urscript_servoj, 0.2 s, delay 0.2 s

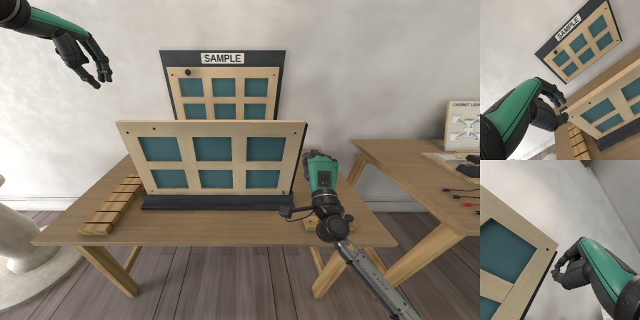R joints 7 31 -19 120 -74 -34 93, 567 -211 1057, 97 -8 -25, 24 -3 97, 0, tips 15 35 124, 16 53 126, 6 44 69, -10 41 61, -21 40 55. L joints 88 56 -33 96 63 -92 20, 555 332 1286, 30 0 -95, -95 5 -30, 17, tips 15 -31 124, 24 -63 125, 6 -63 125, -10 -40 66, -21 -39 59. Torso joints 265. Base. Head 0 28. Camera 137 0 1338, 83 0 -56, 0 -100 0
servoj([0.1148, 0.5367, -0.3284, 2.0985, -1.2940, -0.5992, 1.6149]) # right
rq_move(255) # right
set_thumb([0.015, 0.035, 0.124]) # right
set_index([0.016, 0.053, 0.126]) # right
set_middle([0.006, 0.044, 0.069]) # right
set_ring([-0.010, 0.041, 0.061]) # right
set_little([-0.021, 0.040, 0.055]) # right
servoj([1.5432, 0.9839, -0.5770, 1.6734, 1.0924, -1.6036, 0.3536]) # left
rq_move(209) # left
set_thumb([0.015, -0.031, 0.124]) # left
set_index([0.024, -0.063, 0.125]) # left
set_middle([0.006, -0.063, 0.125]) # left
set_ring([-0.010, -0.040, 0.066]) # left
set_little([-0.021, -0.039, 0.059]) # left
set_torso([0.265])
set_base([0.000, 0.000, 0.0000])
set_head([0.0005, 0.4881])

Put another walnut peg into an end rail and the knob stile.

servoj([0.3104, 0.5286, -0.4183, 1.9145, -1.7207, -0.6210, 2.0679]) # right
rq_move(254) # right
set_thumb([0.016, 0.040, 0.123]) # right
set_index([0.017, 0.048, 0.124]) # right
set_ring([-0.010, 0.042, 0.061]) # right
servoj([1.5443, 0.9838, -0.5763, 1.6728, 1.0931, -1.6043, 0.3531]) # left
rq_move(208) # left
set_index([0.024, -0.064, 0.125]) # left
set_little([-0.021, -0.039, 0.060]) # left
set_base([0.000, 0.000, 0.0003])
